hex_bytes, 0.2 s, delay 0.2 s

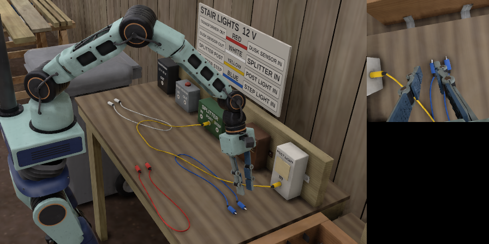R 224 857 1063, 21 94 -27, -81 1 -59, 28. Base. Camera 1778, 2 51 86, 100 -3 0

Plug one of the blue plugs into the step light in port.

800800800800800800CC6800800800
